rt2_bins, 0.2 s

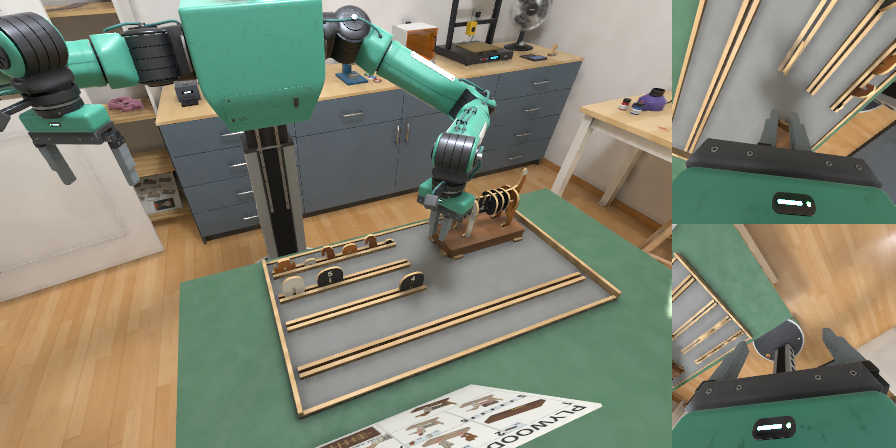R 427 -348 391, -1 0 -100, -39 -92 0, 110. L 550 297 161, 0 0 -100, -91 -42 0, 17. Base. Camera 1040 -106 687, -74 23 -64, 32 95 -3

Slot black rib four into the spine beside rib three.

0 128 128 128 128 128 128 0 140 93 108 126 128 82 216 128 128 128
